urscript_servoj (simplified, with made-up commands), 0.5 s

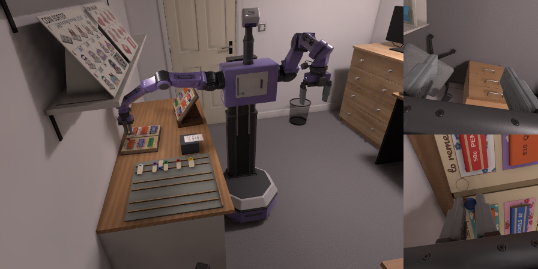R joints 141 69 -85 58 60 -70 -89, 30 -813 71, 0 0 -100, 6 100 0, 18. L joints 144 -4 15 54 30 -109 49, 588 138 410, 0 0 -100, 0 100 0, 94. Torso joints 739. Base. Camera 1563 -453 884, -86 7 -51, 13 99 -8
right: servoj([2.4549, 1.2050, -1.4753, 1.0055, 1.0527, -1.2221, -1.5476])
right: rq_move(206)
left: servoj([2.5078, -0.0704, 0.2558, 0.9412, 0.5206, -1.9091, 0.8631])
left: rq_move(0)
set_torso([0.739])
set_base([0.000, 0.000, 0.0000])

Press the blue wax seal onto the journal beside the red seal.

right: servoj([2.4666, 1.2844, -1.5114, 0.9167, 1.0734, -1.2445, -1.5524])
right: rq_move(214)
set_base([0.000, 0.000, -0.0002])
